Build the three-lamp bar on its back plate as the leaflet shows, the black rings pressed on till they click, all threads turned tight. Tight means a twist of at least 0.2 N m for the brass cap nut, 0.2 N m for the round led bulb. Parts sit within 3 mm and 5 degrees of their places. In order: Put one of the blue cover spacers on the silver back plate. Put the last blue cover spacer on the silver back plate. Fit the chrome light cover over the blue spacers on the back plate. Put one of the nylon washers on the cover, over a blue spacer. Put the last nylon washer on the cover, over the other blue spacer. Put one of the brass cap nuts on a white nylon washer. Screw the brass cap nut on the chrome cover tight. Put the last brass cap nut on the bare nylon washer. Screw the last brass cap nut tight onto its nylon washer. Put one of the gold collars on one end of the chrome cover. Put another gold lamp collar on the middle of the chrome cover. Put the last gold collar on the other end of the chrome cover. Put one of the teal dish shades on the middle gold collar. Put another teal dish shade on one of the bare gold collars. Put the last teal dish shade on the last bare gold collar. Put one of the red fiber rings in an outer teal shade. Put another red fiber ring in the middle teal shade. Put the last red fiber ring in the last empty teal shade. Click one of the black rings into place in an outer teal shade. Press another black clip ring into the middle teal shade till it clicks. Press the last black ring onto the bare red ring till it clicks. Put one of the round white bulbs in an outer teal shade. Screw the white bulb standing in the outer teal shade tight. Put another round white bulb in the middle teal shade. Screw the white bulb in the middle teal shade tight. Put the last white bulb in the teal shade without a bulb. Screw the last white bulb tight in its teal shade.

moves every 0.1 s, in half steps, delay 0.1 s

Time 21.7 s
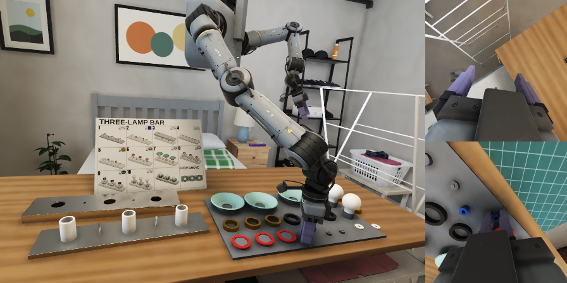C515 R576610400500600500475500403018e520506440 L635544580549587492456516412091e614426635

hold
R500494500
R500480500500500500494
R492468499500502500500
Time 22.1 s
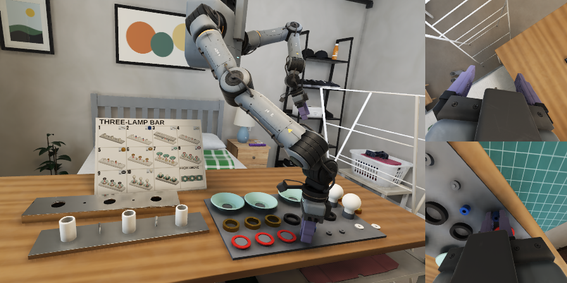C515 R576609400500600500475500403017e519506440 L635544580549587492456516412091e614426635

R480462498500506500500
R452468497500516500500
R420478496500528500500
R392486495502536500500
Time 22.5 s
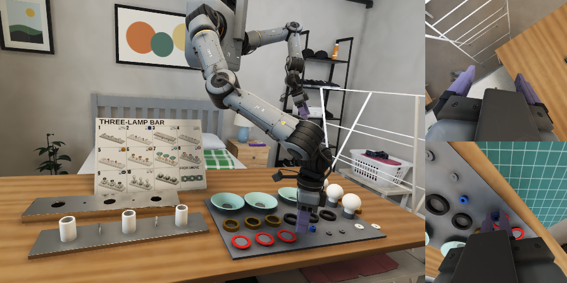C515 R571602399500600499469499405017e509509437 L635543580549587492456516412091e613426635

R380490493502542500500
R376490493500544500500
R376490493500542500500
R376490493500542500500
